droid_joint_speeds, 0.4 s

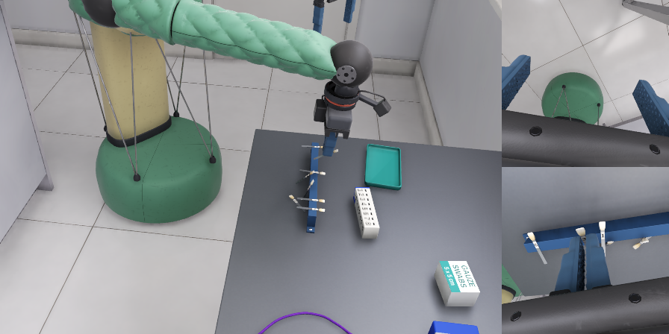R joints 97 25 -104 58 -77 88 -11, 1009 -210 89, -9 0 -100, 68 -73 -6, 5. L joints 98 34 -87 101 97 -96 68, 769 68 213, 0 0 -100, 0 -100 0, 110. Torso joints 534. Camera 1541 -962 755, -56 55 -62, 68 73 3

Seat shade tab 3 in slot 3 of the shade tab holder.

[-0.05, 0.17, 0.15, 0.04, 0.06, -0.57, -0.18, 0.94, 0.01, 0.00, 0.01, -0.01, 0.01, -0.01, 0.00, 0.00, -0.013]
